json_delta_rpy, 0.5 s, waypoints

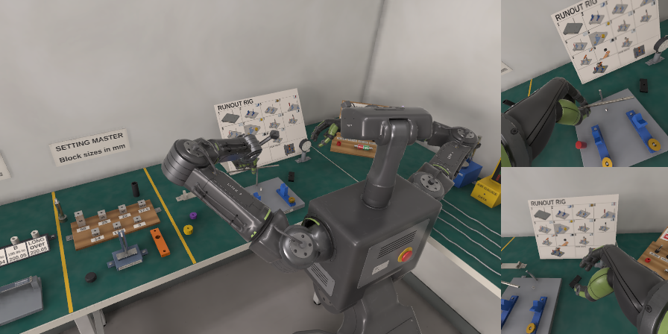R 498 -230 202, 16 62 -77, 97 -26 -1, 36, tips 15 21 124, 24 72 125, 7 73 125, -10 40 66, -21 39 59. L 510 50 146, 0 -33 -94, -100 0 -1, 0, tips 14 -43 123, 17 -51 124, 6 -45 63, -10 -43 56, -22 -42 51. Base. Camera -386 585 882, 71 -42 -57, -49 -87 2

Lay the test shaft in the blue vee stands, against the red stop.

{"right": {"position": {"x": 0.3, "y": -0.3, "z": -0.2}, "thumb": {"thumb_x": 0.1, "thumb_y": -0.2, "thumb_z": 0.0}, "index": {"index_x": 0.0, "index_y": 0.1, "index_z": 0.0}, "middle": {"middle_x": 0.0, "middle_y": -0.1, "middle_z": 0.0}, "ring": {"ring_x": -0.1, "ring_y": 0.4, "ring_z": -0.4}, "little": {"little_x": -0.1, "little_y": 0.0, "little_z": -0.4}}, "left": {"position": {"x": -48.2, "y": -54.0, "z": -49.5}, "rotation": {"roll": -0.2, "pitch": 0.2, "yaw": 0.0}, "thumb": {"thumb_x": 0.9, "thumb_y": -2.0, "thumb_z": -1.0}, "index": {"index_x": -0.1, "index_y": 1.0, "index_z": -1.0}, "middle": {"middle_x": 0.1, "middle_y": 1.0, "middle_z": 5.2}, "ring": {"ring_x": 0.1, "ring_y": 2.0, "ring_z": 4.5}, "little": {"little_x": 1.0, "little_y": 1.8, "little_z": 3.9}}}
